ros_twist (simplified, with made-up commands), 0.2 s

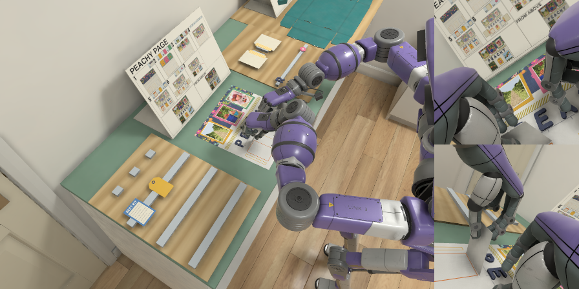R 559 -100 59, 17 42 -89, 69 59 41, 10, tips 15 29 125, 16 64 125, 6 43 75, -10 40 66. L 579 -15 72, 13 4 -99, -99 3 -13, 16, tips 15 -30 124, 24 -61 126, 6 -61 125, -10 -41 65. Base. Camera 427 630 947, 23 -52 -82, -91 -41 0

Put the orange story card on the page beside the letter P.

right_twist: {linear: {x: 0.000, y: 0.000, z: 0.000}, angular: {x: 0.00, y: 0.00, z: 0.00}}
right_gripper: {position: 0.009}
right_thumb: {thumb_x: 0.000, thumb_y: 0.000, thumb_z: 0.000}
right_index: {index_x: 0.000, index_y: 0.000, index_z: 0.000}
right_middle: {middle_x: 0.000, middle_y: 0.000, middle_z: 0.000}
right_ring: {ring_x: 0.000, ring_y: 0.000, ring_z: 0.000}
left_twist: {linear: {x: 0.009, y: 0.000, z: -0.023}, angular: {x: 0.00, y: 0.00, z: 0.00}}
left_gripper: {position: 0.015}
left_thumb: {thumb_x: 0.001, thumb_y: -0.006, thumb_z: -0.001}
left_index: {index_x: 0.000, index_y: 0.000, index_z: 0.000}
left_middle: {middle_x: 0.000, middle_y: 0.000, middle_z: 0.000}
left_ring: {ring_x: 0.000, ring_y: 0.000, ring_z: 0.000}
cmd_vel: {linear: {x: 0.000, y: 0.000}, angular: {z: 0.00}}
